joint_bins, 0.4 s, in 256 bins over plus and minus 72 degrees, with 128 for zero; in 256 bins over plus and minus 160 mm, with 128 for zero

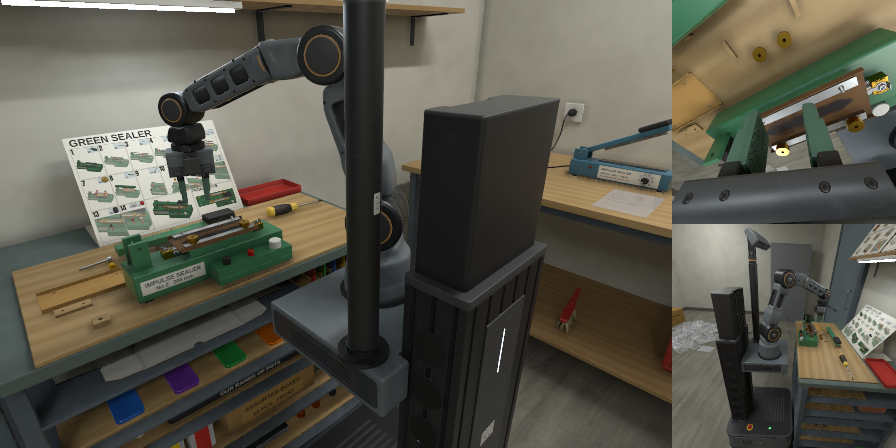R joints -31 10 102 1 67 52, 416 216 172, 0 1 -100, -36 -93 -1, 37. Torso joints 430. Base. Camera -452 576 467, 68 -62 -39, -68 -74 -2

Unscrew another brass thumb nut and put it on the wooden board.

116 121 134 128 129 223 100 128 128 128 128
